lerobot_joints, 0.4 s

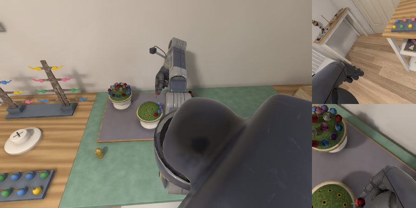R joints 64 68 0 37 20 -112 -4, 371 -615 146, -19 68 -71, 61 -48 -63, 7, tips 15 31 124, 16 61 125, 6 44 70, -10 41 63, -21 40 57. L joints 83 72 -46 100 73 -98 3, 422 442 294, 0 0 -100, -100 0 0, 96, tips 15 12 123, 21 -106 124, 4 -106 125, -13 -107 122, -28 -104 102. Torso joints 532. Base. Head -60 43. Camera 74 -72 638, 36 -63 -68, -87 -50 0
{"right_j1.pos": 63.9, "right_j2.pos": 68.3, "right_j3.pos": -0.4, "right_j4.pos": 36.6, "right_j5.pos": 20.1, "right_j6.pos": -111.5, "right_j7.pos": -3.9, "right_grip.pos": 7, "right_thumb_x.pos": 15.1, "right_thumb_y.pos": 30.7, "right_thumb_z.pos": 124.2, "right_index_x.pos": 15.9, "right_index_y.pos": 61.0, "right_index_z.pos": 125.0, "right_middle_x.pos": 6.3, "right_middle_y.pos": 43.9, "right_middle_z.pos": 70.5, "right_ring_x.pos": -10.0, "right_ring_y.pos": 40.9, "right_ring_z.pos": 62.6, "right_little_x.pos": -21.1, "right_little_y.pos": 39.6, "right_little_z.pos": 56.7, "left_j1.pos": 83.0, "left_j2.pos": 72.1, "left_j3.pos": -45.9, "left_j4.pos": 100.4, "left_j5.pos": 72.7, "left_j6.pos": -98.0, "left_j7.pos": 2.7, "left_grip.pos": 100, "left_thumb_x.pos": 15.1, "left_thumb_y.pos": 12.0, "left_thumb_z.pos": 123.1, "left_index_x.pos": 21.1, "left_index_y.pos": -105.7, "left_index_z.pos": 124.2, "left_middle_x.pos": 4.0, "left_middle_y.pos": -106.2, "left_middle_z.pos": 125.3, "left_ring_x.pos": -12.5, "left_ring_y.pos": -106.9, "left_ring_z.pos": 121.5, "left_little_x.pos": -28.1, "left_little_y.pos": -104.4, "left_little_z.pos": 102.2, "t1.pos": 531.7, "forward.pos": 0.0, "left.pos": 0.0, "turn_left.pos": 0.0, "pan.pos": -60.2, "tilt.pos": 43.0}

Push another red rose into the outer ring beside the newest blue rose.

{"right_j1.pos": 63.5, "right_j2.pos": 66.3, "right_j3.pos": 0.1, "right_j4.pos": 38.5, "right_j5.pos": 20.1, "right_j6.pos": -112.5, "right_j7.pos": -1.8, "right_grip.pos": 3, "right_thumb_x.pos": 15.1, "right_thumb_y.pos": 32.7, "right_thumb_z.pos": 123.6, "right_index_x.pos": 16.1, "right_index_y.pos": 58.7, "right_index_z.pos": 124.4, "right_middle_x.pos": 6.2, "right_middle_y.pos": 43.8, "right_middle_z.pos": 70.3, "right_ring_x.pos": -10.2, "right_ring_y.pos": 41.1, "right_ring_z.pos": 62.4, "right_little_x.pos": -21.5, "right_little_y.pos": 39.5, "right_little_z.pos": 57.2, "left_j1.pos": 83.0, "left_j2.pos": 72.1, "left_j3.pos": -45.9, "left_j4.pos": 100.3, "left_j5.pos": 72.7, "left_j6.pos": -98.0, "left_j7.pos": 2.7, "left_grip.pos": 100, "left_thumb_x.pos": 15.1, "left_thumb_y.pos": 12.0, "left_thumb_z.pos": 123.1, "left_index_x.pos": 21.1, "left_index_y.pos": -105.7, "left_index_z.pos": 124.2, "left_middle_x.pos": 4.0, "left_middle_y.pos": -106.2, "left_middle_z.pos": 125.3, "left_ring_x.pos": -12.5, "left_ring_y.pos": -106.9, "left_ring_z.pos": 121.5, "left_little_x.pos": -28.1, "left_little_y.pos": -104.4, "left_little_z.pos": 102.2, "t1.pos": 531.7, "forward.pos": -0.2, "left.pos": -0.1, "turn_left.pos": 0.0, "pan.pos": -60.0, "tilt.pos": 43.1}
